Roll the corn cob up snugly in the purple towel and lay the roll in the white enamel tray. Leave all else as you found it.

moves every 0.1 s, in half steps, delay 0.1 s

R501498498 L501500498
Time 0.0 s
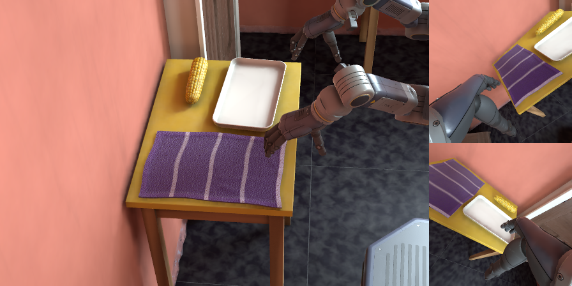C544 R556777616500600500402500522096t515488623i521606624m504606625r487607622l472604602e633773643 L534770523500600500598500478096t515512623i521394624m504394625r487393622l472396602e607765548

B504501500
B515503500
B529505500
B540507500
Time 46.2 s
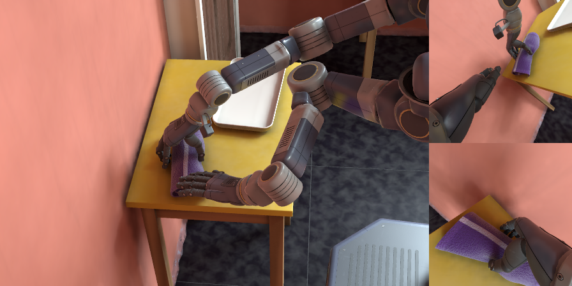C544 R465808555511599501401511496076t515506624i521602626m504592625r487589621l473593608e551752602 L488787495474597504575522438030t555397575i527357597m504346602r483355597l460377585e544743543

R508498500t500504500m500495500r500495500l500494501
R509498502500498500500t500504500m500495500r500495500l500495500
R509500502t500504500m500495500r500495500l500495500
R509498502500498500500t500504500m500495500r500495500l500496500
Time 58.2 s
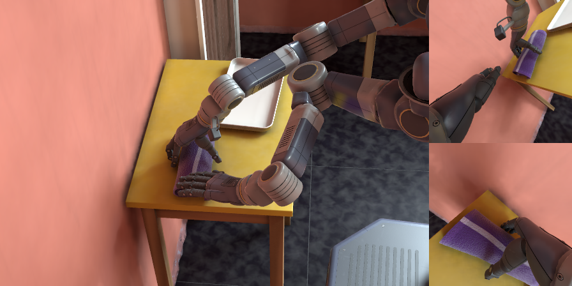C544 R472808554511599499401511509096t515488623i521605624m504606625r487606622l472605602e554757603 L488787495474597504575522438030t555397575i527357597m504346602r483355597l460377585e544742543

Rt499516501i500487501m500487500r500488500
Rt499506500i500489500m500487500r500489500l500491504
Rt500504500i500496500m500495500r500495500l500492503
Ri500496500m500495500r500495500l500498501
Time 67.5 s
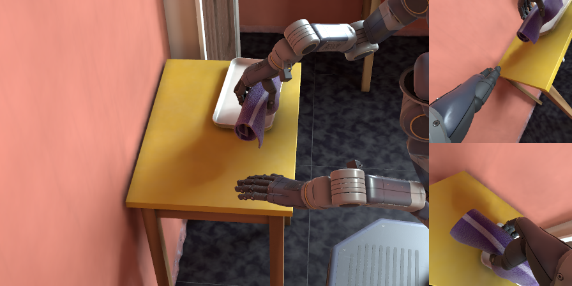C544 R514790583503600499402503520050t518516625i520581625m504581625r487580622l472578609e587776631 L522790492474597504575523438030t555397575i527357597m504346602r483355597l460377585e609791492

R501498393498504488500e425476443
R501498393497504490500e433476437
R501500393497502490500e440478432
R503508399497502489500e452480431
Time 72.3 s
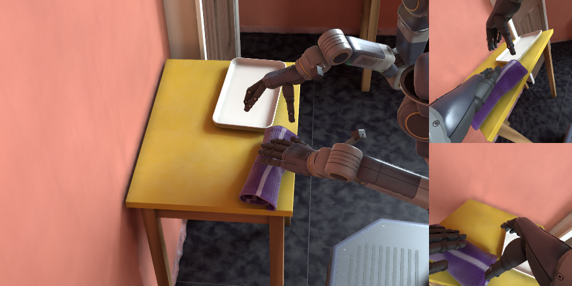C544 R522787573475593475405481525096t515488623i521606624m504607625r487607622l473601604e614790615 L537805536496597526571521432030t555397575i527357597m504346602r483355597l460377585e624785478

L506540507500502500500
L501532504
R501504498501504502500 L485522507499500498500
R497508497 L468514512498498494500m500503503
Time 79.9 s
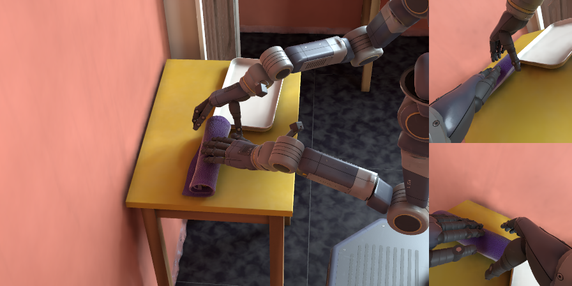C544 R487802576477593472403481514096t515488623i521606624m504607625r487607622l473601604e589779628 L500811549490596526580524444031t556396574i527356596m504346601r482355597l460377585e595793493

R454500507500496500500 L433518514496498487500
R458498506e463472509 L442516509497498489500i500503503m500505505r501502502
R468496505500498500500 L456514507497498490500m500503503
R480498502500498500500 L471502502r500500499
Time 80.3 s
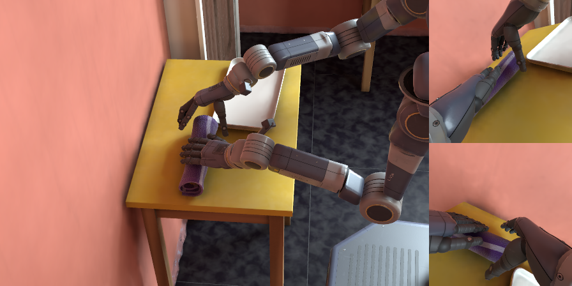C544 R477802578478593472403481512096t515488623i521606624m504607625r487607622l473601604e581774629 L486813552495597525582519446029t556396574i527355595m504351606r483359602l460378585e581791500

R492498500 L482486501i500503504m501500500r499498498
L489474493496500495500m500499499r499497497
L494464479i500502502m500497497r499497497
L498454457i500500499m500496496
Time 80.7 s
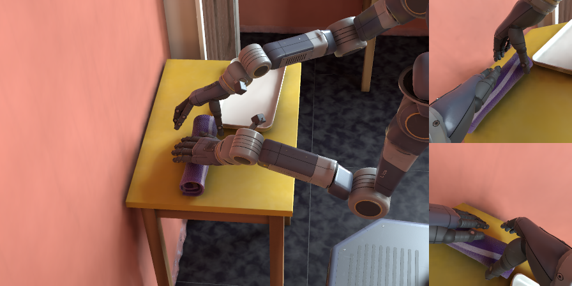C544 R475802578479593472402481511096t515488623i521606624m504607625r487607622l473601604e579772630 L483810552498597524582515446027t556396574i527358598m504351606r482357599l460378586e575789503

L505446434i500499498m500497496
L510446416i500498498r500499499
L516448407499500502500m500499499
R509500495 L521456404494502508500
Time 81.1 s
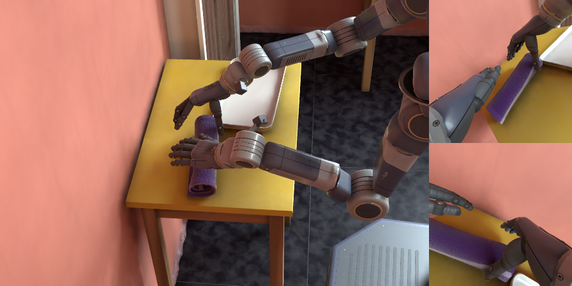C544 R475802578479593472402481511096t515487623i521606624m504607625r487607622l473601604e579772630 L484798536497597524583516446029t556396574i527357597m504347602r482355597l460378586e573789501

R518500490502500499500 L530466403489504512500
R515500475509502495500 L538472403486504515500
R503502455518502490500 L542478402484504517500
R495504441523502487500 L540480404484504517500
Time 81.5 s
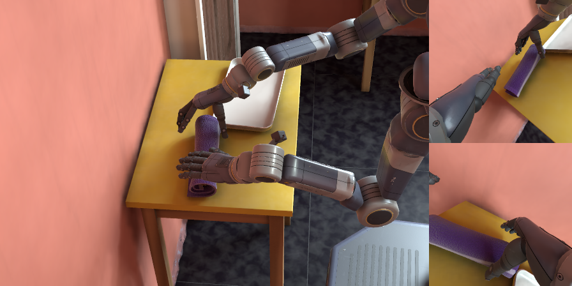C544 R477802574481595476402483511096t515487623i521606624m504607625r487607622l473601604e579773628 L490791515487598516579519442030t556396574i527356597m504346602r482355597l460378586e576790498

R491506434525504484500 L539482407484504517500
R488506433525504484500 L533486421486504515500
R489506436525502484500e430450433 L525490444491504511500
R488508452517502480500 L514492469495502506500
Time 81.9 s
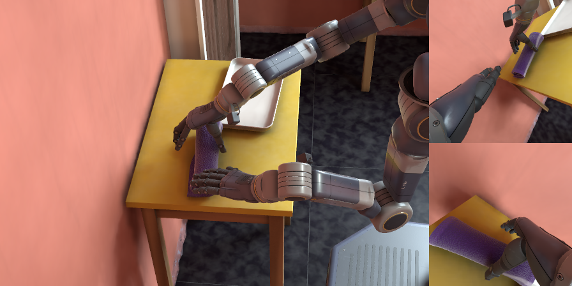C544 R475804560492600495401493511096t515487623i521606624m504607625r487607622l473601604e564766618 L497788496475597506575523438030t556396574i527356597m504346602r482355597l460378586e582792495

R486512473506502477500 L507496488
R486514488500500479500
R490510495498500486500
R495506497498500492500
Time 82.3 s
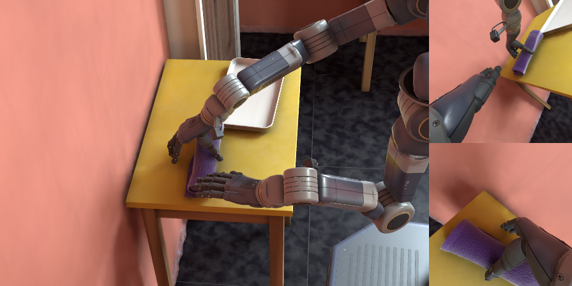C544 R473807555508600500401508512096t515487623i521606624m504607625r487607622l473601604e554757606 L498787493474596505574523437030t556396574i527356597m504346602r482355597l460378586e583792495

Rt501502501
hold
hold
hold
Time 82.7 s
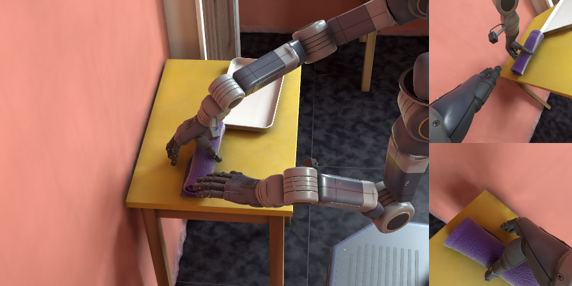C544 R472808554510599499401511512096t515487623i521606624m504607625r487607622l473601604e553756604 L498787493474597505574523437030t556396574i527356597m504346602r482355597l460378586e583792495

Rt501504501i500499500m500499500r500499500l499501500
R504500501502500506500t500511502i500491501m500491500r500491500l499491504
R509498502501500510500t500514502i500487501m500488500r500488500l500490505
R509500502502500514500t500515501i500486500m500488500r500489500l500492503 L502498501498500501500
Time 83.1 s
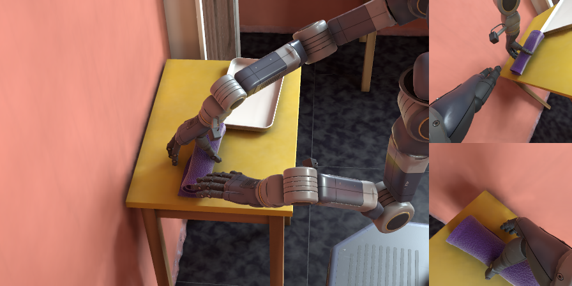C544 R473807554508600499401508511094t515491623i521599625m504601625r487601622l472597606e554756605 L498787493474597505574523437030t556396574i527356597m504346602r482355597l460378586e583792495

R509500503503500516500t500510501i500488500m500488500r500489500l500491502
R511500501501500516500i500495500m500488500r500489500l500494501
R511498501501502516500t499504498i500494500m500495500r500491500l499498500
R511498501503502516500t499508499m500495500r500496500l499502499
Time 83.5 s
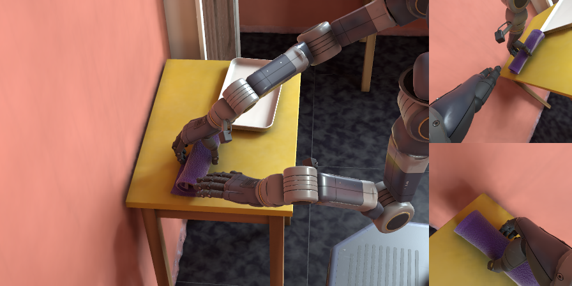C544 R474808555496600500401496512068t516503625i521586625m504586625r487586622l474583611e557760608 L498787493474597504574522437030t556396574i527356597m504346602r482355597l460378586e583792495

R511498501503500516500t500504500i500496500m500498500r500494500l499499498
R511498501501500516500t500502500i500499500m500497500r500499500l499505498
R511500501501500516500t500505500i500497500m500499500r500495500l499498498e512512513
R509500502503500516500t500512500i500494500m500498500l500497499
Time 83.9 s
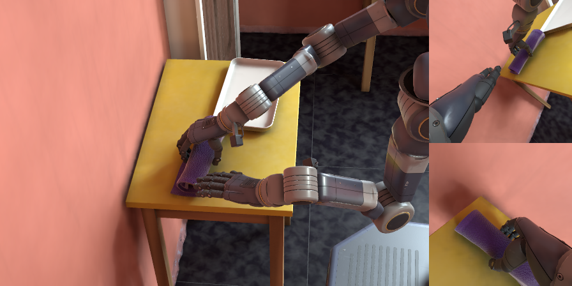C544 R475807555484599502402484512060t515508624i521583625m504583625r487582622l473584610e561764611 L498787493474597504574523437030t556396574i527356597m504346602r482355597l460378586e583792495

R511500501503500516500t500519498i500490499m500496499r500496500l500495500
R511500501503502516500t500515498m500496499r500496500l500497500
R511500501503502516500t500510499i500493500r500496499l500497500
R511498501501500516500t500507500m500497500r500495499l500497500
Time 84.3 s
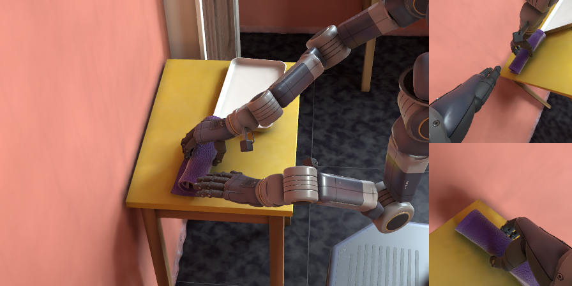C544 R477808555472596504405472512053t515513624i521581625m504581625r487579622l473579609e564767613 L498787493474597504574523437030t556396574i527356597m504346602r482355597l460378586e583792495

R511498501500500515500t500505500i500495500m500498500
R511500501502500514500t500505500
R508500500502500512500t500505500i500497500r500497500
R506498500500500508500t500504500
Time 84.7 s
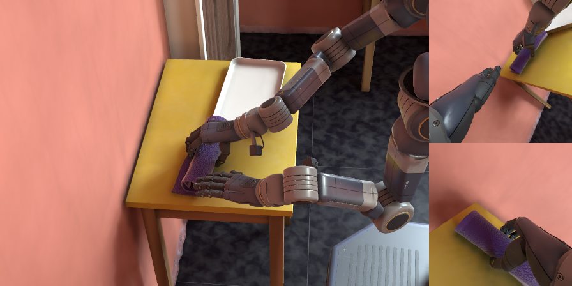C544 R478807555462592505409461512054t515511625i521580626m504580625r487577622l473577609e568771614 L498787493474597504574523437030t556396574i527356597m504346602r482355597l460378586e583792495

Rt500504500
R502500501t500504500m500500501
Rt500506499
Rt501513499i500493499m500498500
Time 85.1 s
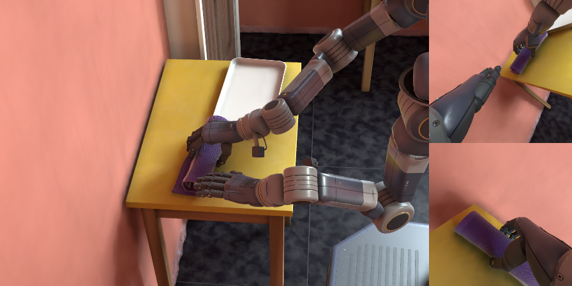C544 R478807555459591505410459512055t515510625i521580626m504580625r487576622l473577609e569772614 L498787493474597504574523437030t556396574i527356597m504346602r482355597l460378586e583792495

Rt501521497i499489498m500495498
Rt502526496i499486498m500493498l500499500
R502496501r500497500
R502482501t502526495i500486498r500496500l500498500
R500462500
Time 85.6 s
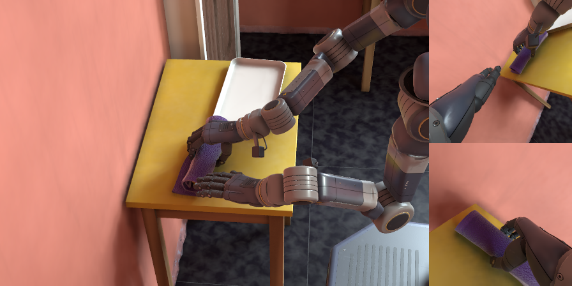C544 R479807555460591505409459512051t515513624i521579625m504578625r487577622l473576609e569772614 L498787493474597504574523437030t556396574i527356597m504346602r482355597l460378586e583792495

R500438500e481480508
R502422501m500494499e476474509
R506416513499500498500i500485498e481476514
R508422527e490480522
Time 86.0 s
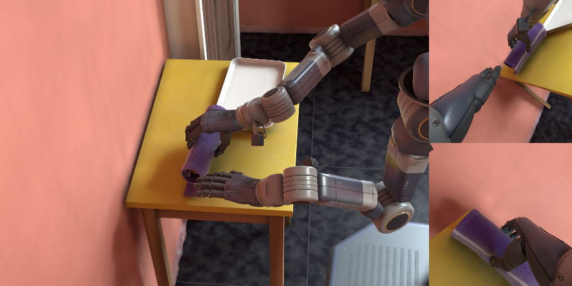C544 R478796555459591505410459512051t516513624i521579625m504578625r487576622l473575609e566768616 L498787493474597504574523437030t556396574i527356597m504346602r482355597l460378586e583792495

R513444557500502494500e507488538
R520470582500502492500r501496499e526498553
R522486596500502492500e541506561
R524496599499500490500t501526495e546508557
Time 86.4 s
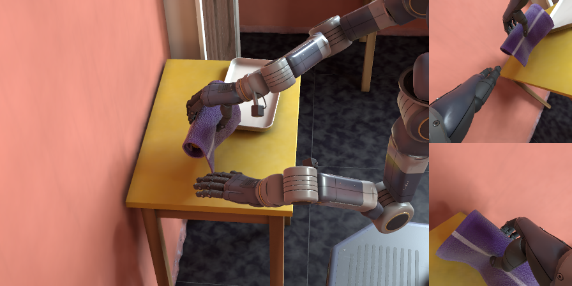C544 R481784566463593505408463513051t516513624i521579625m504578625r487576622l473575609e567766624 L498787493474597504574523437030t556396574i527356597m504346602r482355597l460378586e583792495

R524498599499500490500m500494499l500499500e550506554
R523498598499502490500e548502550
R523496598501502489500e547498546
R521498598501502489500e549496544
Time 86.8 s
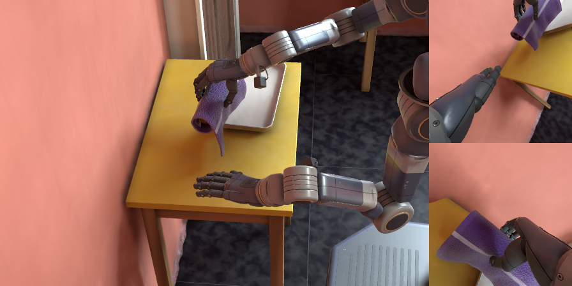C544 R486784588470595504406470514051t516513624i521579625m504578625r488576622l473575609e579768636 L498787493474597504574523437030t556396574i527356597m504346602r482355597l460378586e582792495

R521496598499502490500e547492540
R523496598499502490500e545490539
R522496594499502490500e542490535
R519498584500500492500e536488529
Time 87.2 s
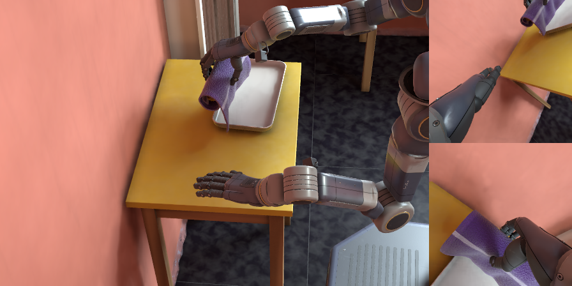C544 R491784610478597504404477515051t516513624i521579625m504578625r488576622l473575609e590766645 L498787493474597504574523437030t556396574i527356597m504346602r482355597l460378586e583792495

R515498564500500494500e525488522
R511498545500502494500
R506498521
R504496505
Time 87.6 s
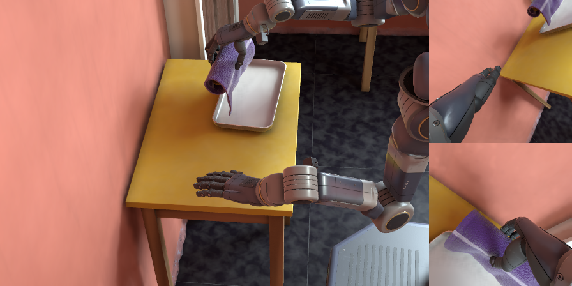C544 R494784624483598504403483516051t516513624i521579625m504578625r488576622l473575609e596764650 L498787494474597504574522437030t556396574i527356597m504346602r482355597l460378586e583792495

hold
hold
hold
hold
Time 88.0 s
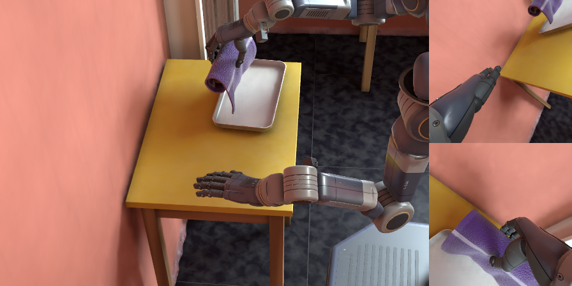C544 R494784625483599504403483516051t516513624i521579625m504578625r488576622l473575609e596764650 L498787493474597504574522437030t556396574i527356597m504346602r482355597l460378586e583792495

R501498498
hold
hold
hold
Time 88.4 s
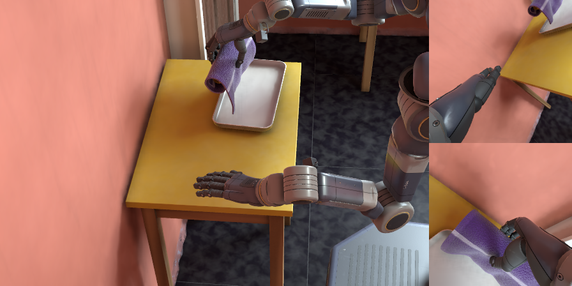C544 R494784625483599504403483516051t516513624i521579625m504578625r488576622l473575609e596764650 L498787493474597504574522437030t556396574i527356597m504346602r482355597l460378586e583792495

hold
hold
R503514497499500498500
R507530494500500494500
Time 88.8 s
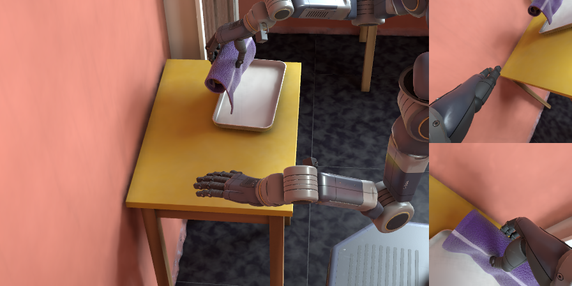C544 R494784625483599504403483516051t516513624i521579625m504578625r488576622l473575609e596764650 L498787493474597504574522437030t556396574i527356597m504346602r482355597l460378586e583792495

R512542492498500488500
R520544492495500485500
R531540491494500481500
R537536491496500478500e503498503
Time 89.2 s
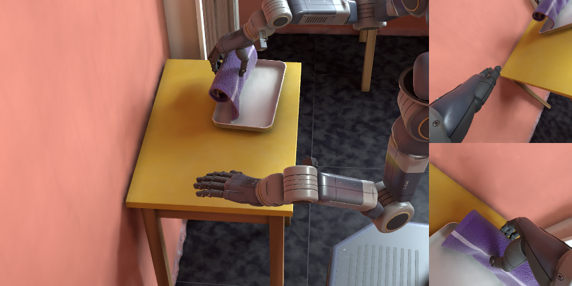C544 R497793624491600502402491516051t516513624i521579625m504578625r488576622l473575609e597767648 L498787493474597504574522437030t556396574i527356597m504346602r482355597l460378586e583792495

R539532490496500478500
R537526491496500478500
R539522490495500476500
R539518490495500476500
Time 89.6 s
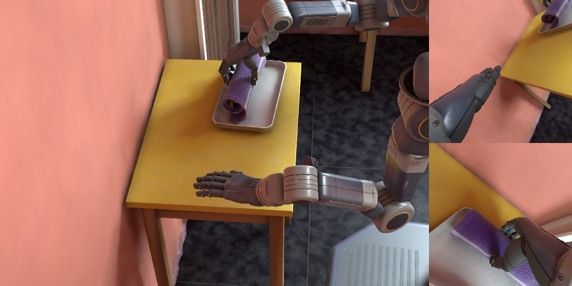C544 R505800622507600498402508516051t516513624i521579625m504578625r488576622l473575609e598767648 L498787493474597504574523437030t556396574i527356597m504346602r482355597l460378586e583792495

R539516490496500478500
R536514489496500478500
R531512491496500480500
R524508495497500482500
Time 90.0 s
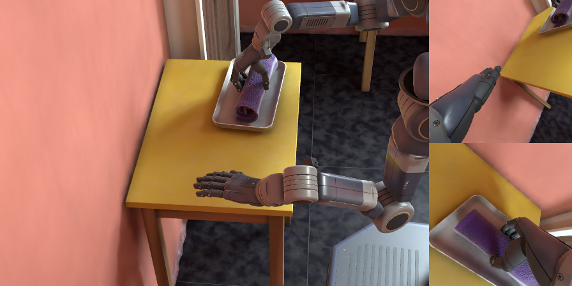C544 R514805620524597494404525515051t516513624i521579625m504578625r488576622l473575609e597767648 L498787493474597504574522437030t556396574i527356597m504346602r482355597l460378586e583792495

R520506496497500484500
R515504495496500487500e491490505
R510502497
hold
